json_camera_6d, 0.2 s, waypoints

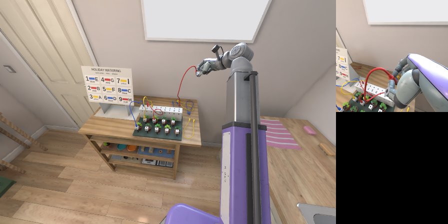R 154 -210 638, -65 50 57, 7 -71 70, 0, tips 18 37 103, 19 59 104, 7 32 69, -8 29 64, -17 31 56. Base. Head 18 43. Camera 1686, 0 -74 -68
{"arm": {"position": [0.154, -0.210, 0.638], "rotation": [-0.756, -0.501, -0.422, 0.075, -0.706, 0.704], "gripper": 0.000, "thumb": [0.018, 0.037, 0.103], "index": [0.019, 0.059, 0.104], "middle": [0.007, 0.032, 0.069], "ring": [-0.008, 0.029, 0.064], "little": [-0.017, 0.031, 0.056]}, "base": [0.000, 0.000, 0.000], "head": [0.320, 0.744]}

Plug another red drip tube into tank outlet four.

{"arm": {"position": [0.154, -0.210, 0.638], "rotation": [-0.756, -0.501, -0.422, 0.075, -0.706, 0.705], "gripper": 0.000, "thumb": [0.019, 0.046, 0.098], "index": [0.020, 0.050, 0.099], "middle": [0.007, 0.033, 0.069], "ring": [-0.008, 0.029, 0.063], "little": [-0.017, 0.031, 0.057]}, "base": [0.000, 0.000, 0.000], "head": [0.320, 0.744]}
